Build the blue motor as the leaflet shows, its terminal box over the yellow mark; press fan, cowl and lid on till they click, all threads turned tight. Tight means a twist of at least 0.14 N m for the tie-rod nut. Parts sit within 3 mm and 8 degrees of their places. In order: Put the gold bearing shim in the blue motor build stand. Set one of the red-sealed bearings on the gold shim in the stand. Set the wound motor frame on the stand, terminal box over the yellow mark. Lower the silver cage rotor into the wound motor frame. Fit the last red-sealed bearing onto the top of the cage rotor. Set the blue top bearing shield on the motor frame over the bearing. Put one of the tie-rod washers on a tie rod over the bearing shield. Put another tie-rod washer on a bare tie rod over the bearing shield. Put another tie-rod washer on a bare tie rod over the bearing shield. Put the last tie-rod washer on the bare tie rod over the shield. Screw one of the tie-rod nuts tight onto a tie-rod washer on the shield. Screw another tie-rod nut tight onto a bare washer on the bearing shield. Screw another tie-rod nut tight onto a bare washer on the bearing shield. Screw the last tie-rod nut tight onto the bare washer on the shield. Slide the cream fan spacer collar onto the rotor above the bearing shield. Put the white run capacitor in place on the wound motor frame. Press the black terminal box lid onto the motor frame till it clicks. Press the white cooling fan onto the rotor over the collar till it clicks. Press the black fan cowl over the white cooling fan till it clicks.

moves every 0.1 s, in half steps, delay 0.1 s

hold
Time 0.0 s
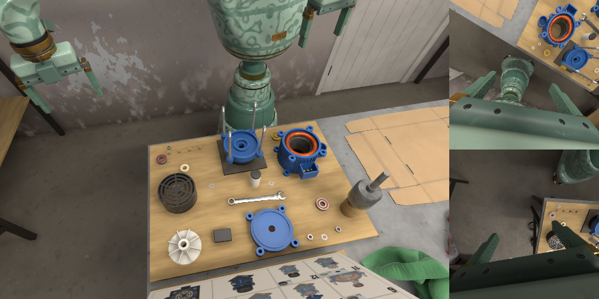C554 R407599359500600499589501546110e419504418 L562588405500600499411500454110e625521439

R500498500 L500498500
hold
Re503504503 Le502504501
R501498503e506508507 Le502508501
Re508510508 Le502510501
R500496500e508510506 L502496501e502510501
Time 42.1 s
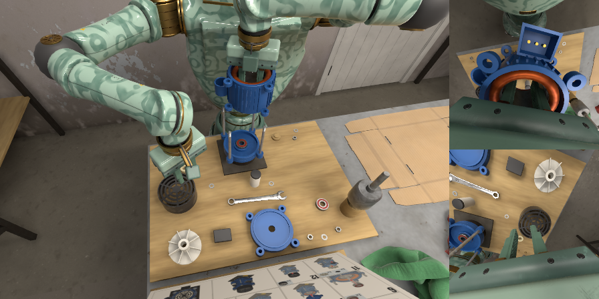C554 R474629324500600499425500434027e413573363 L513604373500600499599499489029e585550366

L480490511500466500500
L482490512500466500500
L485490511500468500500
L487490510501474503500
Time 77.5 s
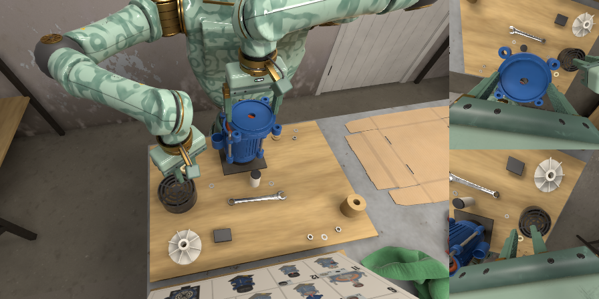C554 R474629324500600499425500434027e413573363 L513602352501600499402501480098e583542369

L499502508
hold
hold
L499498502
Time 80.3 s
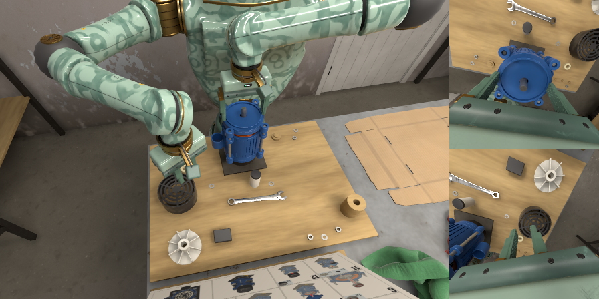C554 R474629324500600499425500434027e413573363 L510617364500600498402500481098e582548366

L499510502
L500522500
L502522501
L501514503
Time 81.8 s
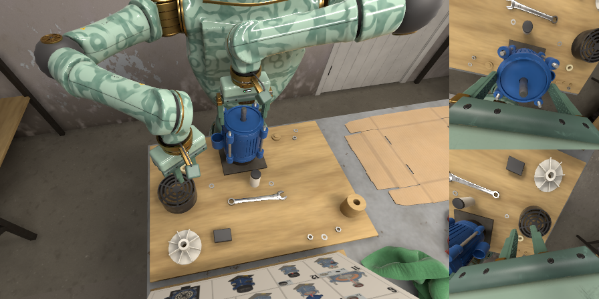C554 R474629324500600499425500434027e413573363 L510620364501600498402500481107e581550365

L523456482499490502500
L544466462499480502483
L566488443500472500500
L580508430500468500490
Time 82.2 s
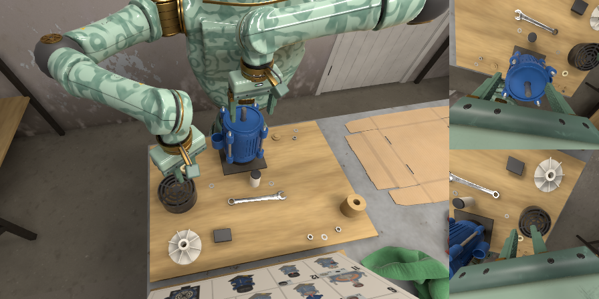C554 R474629324500600499425500434027e413573363 L521614354500600498406499465080e590547368

L583520427500466500500
L583526427500466500490
L583530429500466500500
R504498502 L582534430500466500491
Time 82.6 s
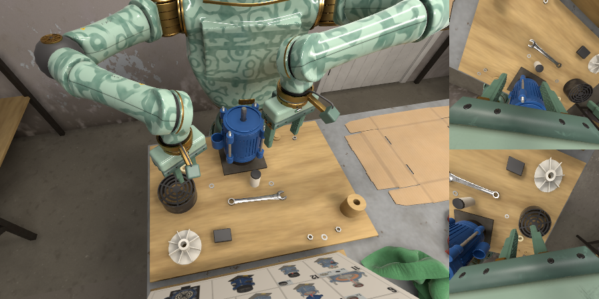C554 R474629324500600499425500434027e413573363 L537619340500600499417499445070e603552370

R524494506 L583536429501466498500
R550490510 L583538429499466497490
R580488517 L582538430498466499500
R600488521 L579540432500466500490
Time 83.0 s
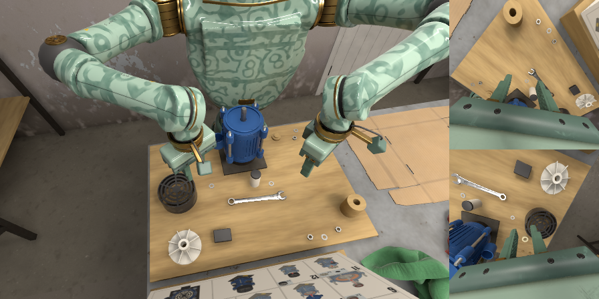C554 R485627326500600499425499434027e420572359 L555627324500600499434499425051e610558370

R609492525 L580540430498466499500
R609496525 L580540430498468499491
R610502523 L579542432498468499500
R610510523 L574540434498468499495
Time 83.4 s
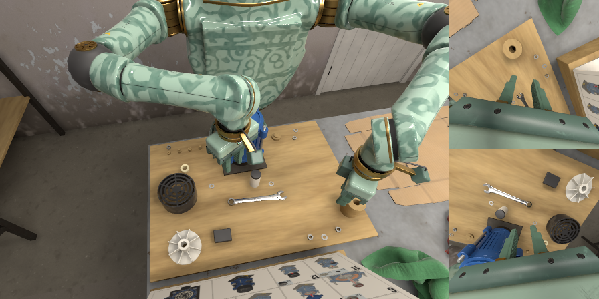C554 R512627331500600499424499434027e440572352 L575638307500600500458500409027e611566369

R605526523 L559532447498476499500
R597542522 L540522463498484499500
R577564518 L519510480498490499500
R554582512
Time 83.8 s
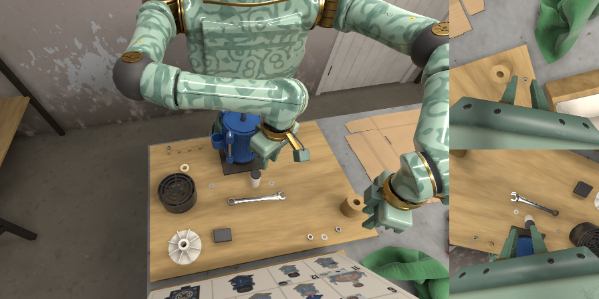C554 R530636335500600500425499434027e459578350 L583642300500600499468499405027e609572367

R525576507
R507558503
R500532500
R498512499 L499500502
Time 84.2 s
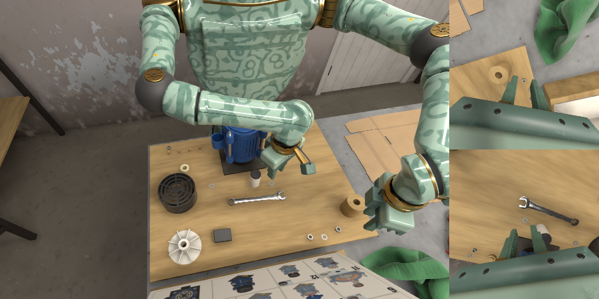C554 R533649336500600499425500434027e463586351 L582642300500600499468499405027e609572367

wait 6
R499498502
hold
hold
R497522503e495522502
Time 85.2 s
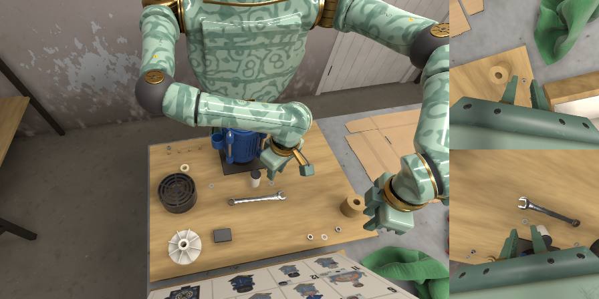C554 R533649336500600499425500434027e463586351 L582642300500600499468499405027e609572367

R495544502
R496554500
R497552501
R499542502
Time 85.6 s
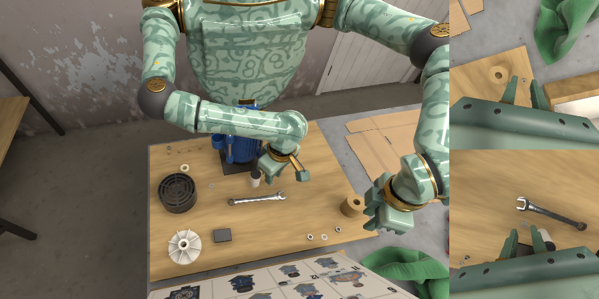C554 R532660336500600499424500434027e463593352 L582642300500600499468499405027e609572367

R501528503
R499514502
R500504500
R500504500500500500473
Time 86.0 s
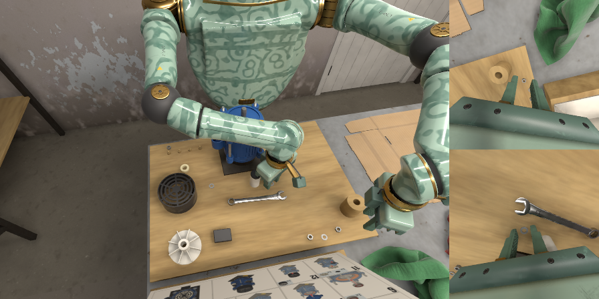C554 R532663336500600499425500434027e463595352 L582642300500600499468499405027e609572367

hold
hold
hold
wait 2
R500478500
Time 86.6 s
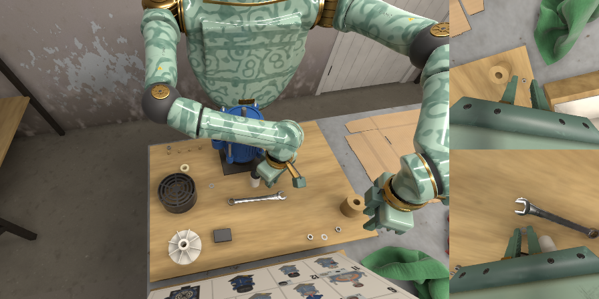C554 R532663336500600499425500434014e463595352 L582642300500600499468499405027e609572367

R500448500
R499416502
R499396502
R497386503500498500500
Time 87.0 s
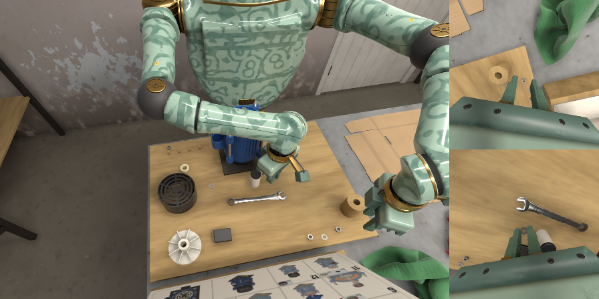C554 R532647336501600499425500434014e462585351 L582642300500600499468499405027e609572367

R492386508
R484390517502496501500
R473394528502494501500
R460404542500492500500e460446507
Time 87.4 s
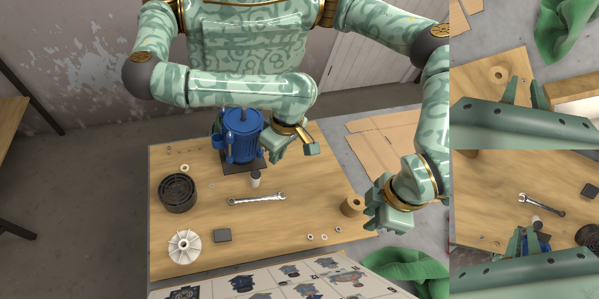C554 R530626338501600499426500433014e457570351 L582642300500600499468499405027e609572367

R449416554499490502500e446454510
R438430565501488503500e439464511
R431444571504486502500e437468515
R424462576502484501500e432480517
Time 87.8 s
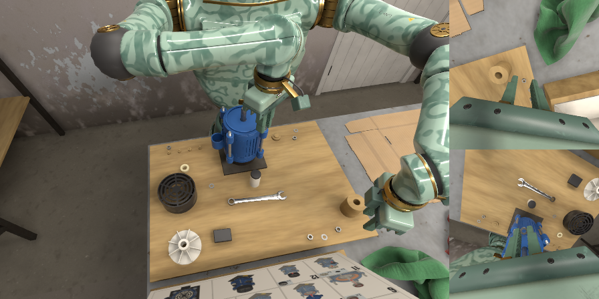C554 R518608351501600498432499427014e444561354 L582642300500600499468499405027e609572367

R421480579502484501500
R422506580502484501500
R430528572501484503500
R452542551501490503500
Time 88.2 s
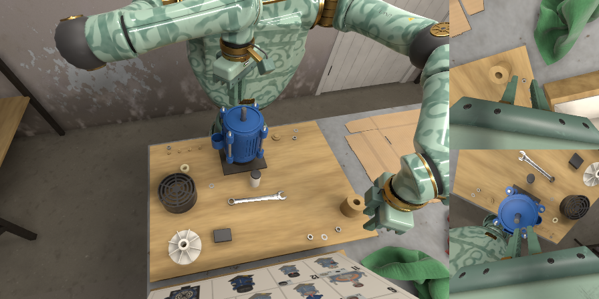C554 R502606367501600498441499419014e429562357 L582642300500600499468499405027e609572367

R475546528504494502500
R491530511
R497510503500500500500
R499502502
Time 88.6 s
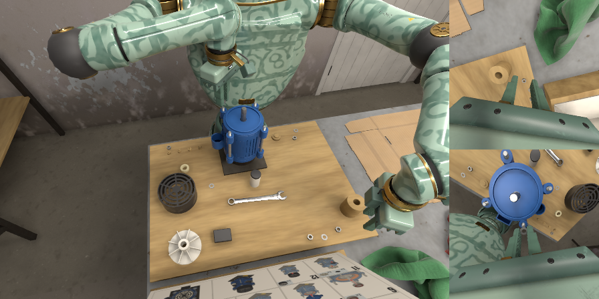C554 R497614372500600499445500417014e427566357 L582642300500600499468499405027e609572367

hold
hold
hold
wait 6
R501512503
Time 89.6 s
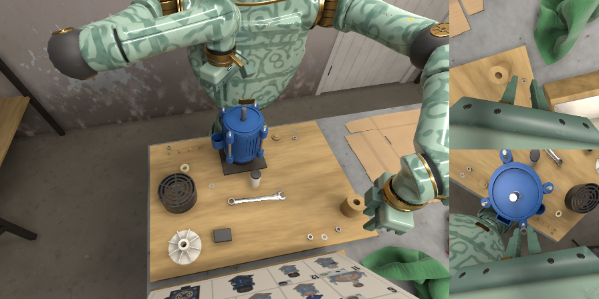C554 R497614372500600499444499417014e427567357 L582642300500600499468499405027e609572367

R501522503
R501522503
R499516502
R499510502
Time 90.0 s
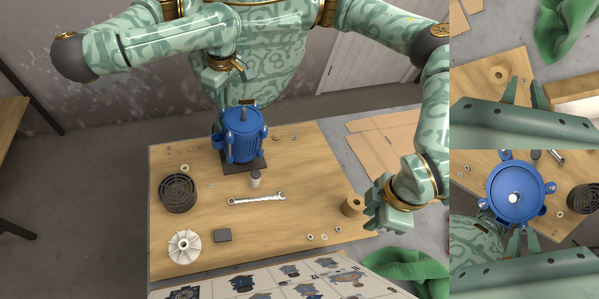C554 R497618373500600499444499417014e427569357 L582642300500600499468499405027e609572367

R499506502
hold
hold
hold
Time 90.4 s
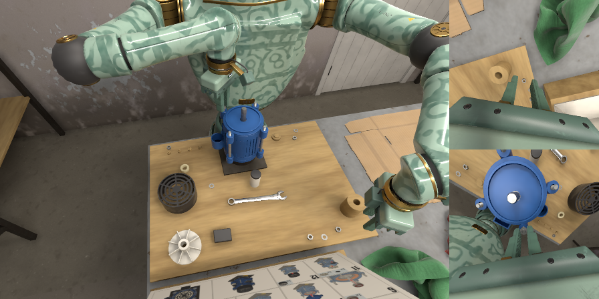C554 R497619373500600499444499417014e427570357 L582642300500600499468499405027e609572367

R501508503
R501514503
R500510500
hold
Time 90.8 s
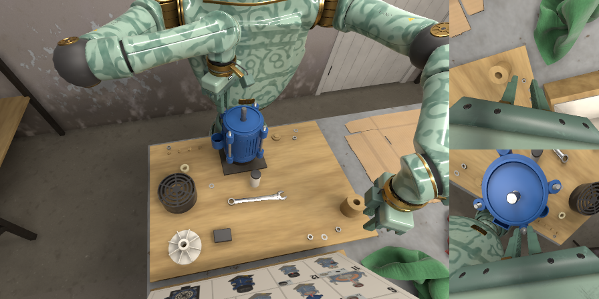C554 R497621373500600499445499417014e427571356 L582642300500600499468499405027e609572367

hold
hold
R499498502500500500510
R499498502500500500508
hold
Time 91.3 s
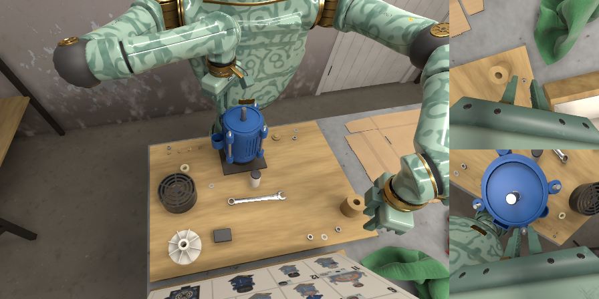C554 R497621373500600499445499417022e427571356 L582642300500600499468499405027e609572367

hold
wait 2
R500476500 L480512496
R499450497 L456530492
R491442485500494500500 L434546487
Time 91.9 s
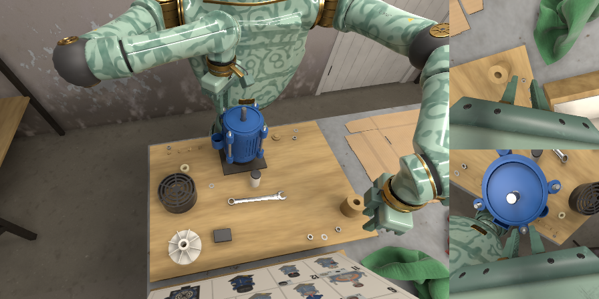C554 R497618373500600499444499417022e427568357 L579644299500600499468499405027e605574365

R484452467502486501505 L424554485
R473486445502478501500 L431548488
R464524426500472500500 L452534490
R462552421498470499500 L475516493
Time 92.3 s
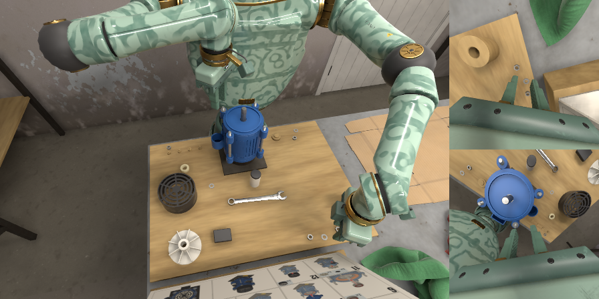C554 R492611363500600500455500411027e419565361 L565655297500600499468500405027e592582361

R463566423498472499500
R464574426498472499500
R466576427498472499500
R467580429498474499500
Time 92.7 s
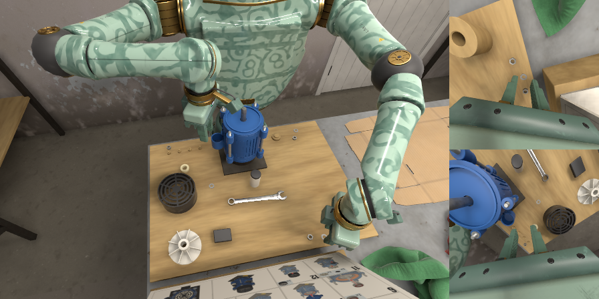C554 R484626346501600500476500403027e413572363 L563656296500600499468499405027e591582361

R468578437497476501500
R475564450497482501500
R484546465498486499500
R493524482
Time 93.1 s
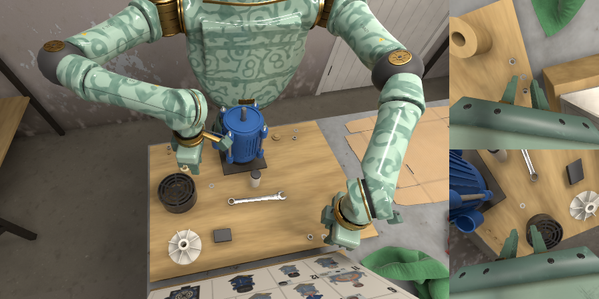C554 R478641333500600500491500400027e412578363 L563656296500600499468499405027e591582361

L499500502
hold
hold
hold
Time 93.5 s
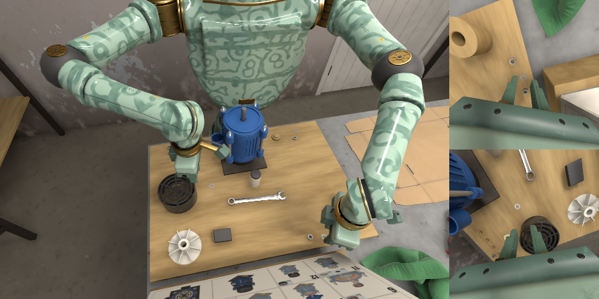C554 R477643332501600499493499400027e412578363 L563656296500600499468499405027e591582361

hold
hold
R502500501
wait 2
R501498503
hold
L499508502
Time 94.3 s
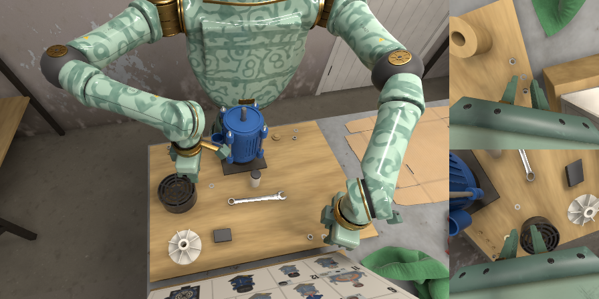C554 R478643332501600499493499400027e413578363 L563656296500600499468499405027e591582361

L499524502
L501532503
L501530503
L499518502
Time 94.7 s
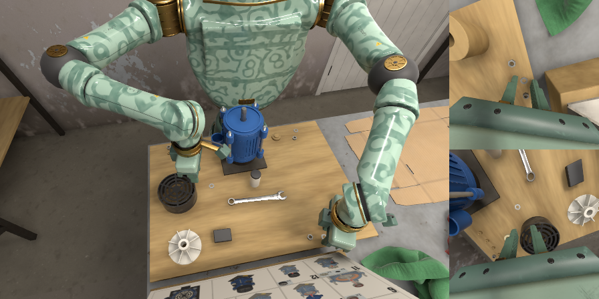C554 R478643332501600499493499400027e413578363 L563662296500600499468499405027e590586361

L499508502
hold
hold
L500504500500500500473
hold
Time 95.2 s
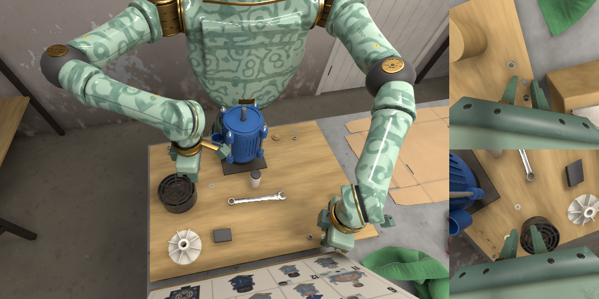C554 R478643332501600499493499400027e413578363 L563663296500600499468499405027e590587361

hold
hold
hold
hold
L497474501
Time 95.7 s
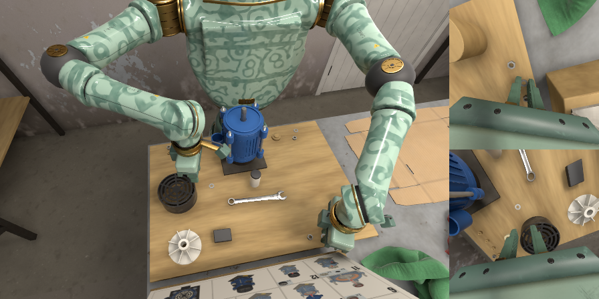C554 R478643332501600499493499400027e413578363 L563662296500600499468500405014e590587361

L497440503
L493408512500502500500
R499498502 L485392526500504500500
L470390544502506501500
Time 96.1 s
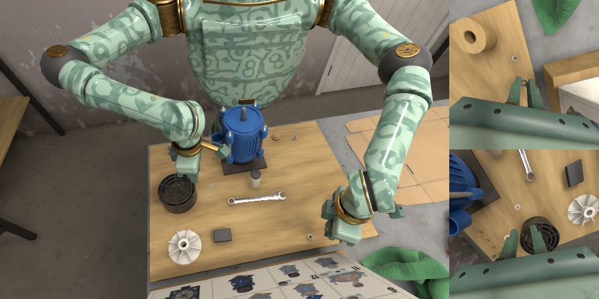C554 R478643332501600499493499400027e413578363 L561645299501600498467498406014e595575362

L459400561502508501500
L451414575502508501500
L444428585502510501500
L438440593503512499500
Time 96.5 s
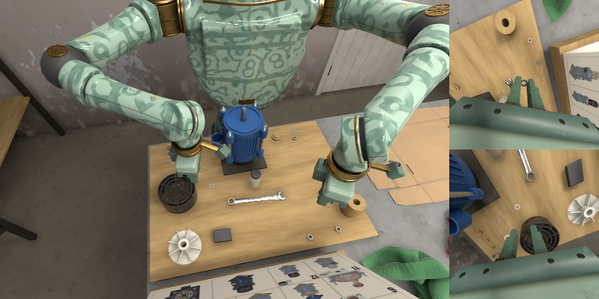C554 R478643332501600499493499400027e413578363 L549625316500600498459498409014e601560366

L437448597503512499500
L434456600502512501500
L433464602502514501500
L432472604502514501500
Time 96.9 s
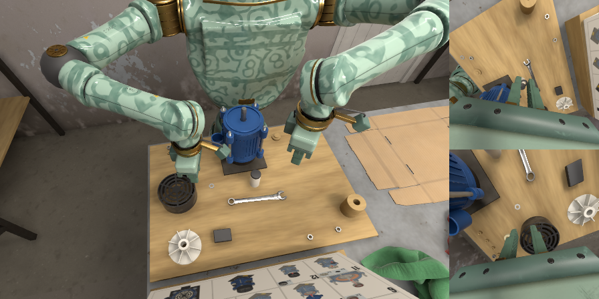C554 R478643332501600499493499400027e413578363 L535616338501600498451498413014e601552369

L434478600502512501500
L445484583502510501500
L460490563502508501500
L479496534
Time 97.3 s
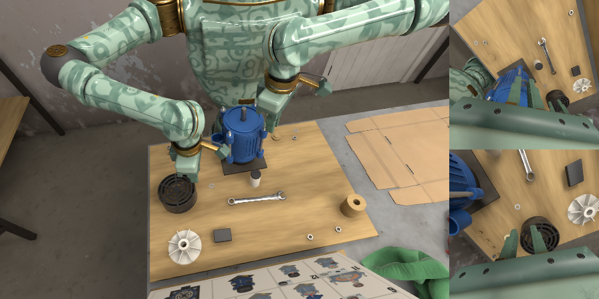C554 R478643332501600499493499400027e413578363 L525613354500600498445499417014e596548369

L493498512502502501500
hold
hold
hold
hold
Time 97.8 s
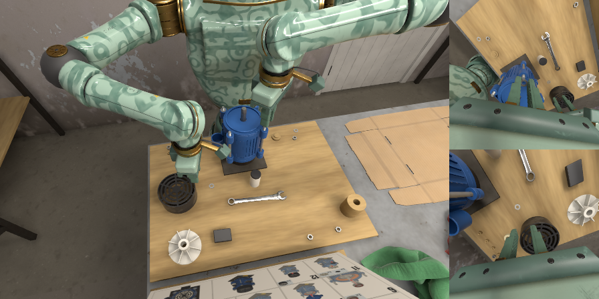C554 R478643332501600499493499400027e413578363 L525613354500600499444499417014e595548368

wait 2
L499512502
L499524502
L499524502
L501516503
